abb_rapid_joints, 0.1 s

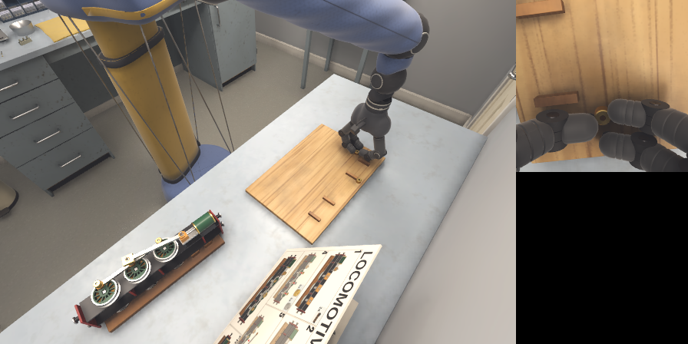R joints 85 26 -113 75 -64 1 -9, 873 -184 16, 0 1 -100, -86 51 0, 4, tips 0 -15 158, 15 14 160, -15 9 158. Torso joints 919. Camera 819 -808 633, -27 55 -79, 92 39 -3
MoveAbsJ [84.6,25.9,-112.7,75.0,-64.2,1.3,-8.6], vmax, fine, tool0;
g_MoveTo 3.8;
Set_thumb [0.0,-15.0,158.2];
Set_index [15.2,13.9,160.1];
Set_middle [-15.2,8.7,158.3];
Set_torso [919.4];

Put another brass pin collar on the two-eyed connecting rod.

MoveAbsJ [84.9,26.1,-112.5,75.4,-64.4,1.3,-8.5], vmax, fine, tool0;
g_MoveTo 0.0;
Set_thumb [0.0,-10.5,155.7];
Set_index [15.2,8.5,157.8];
Set_middle [-15.2,7.6,157.8];
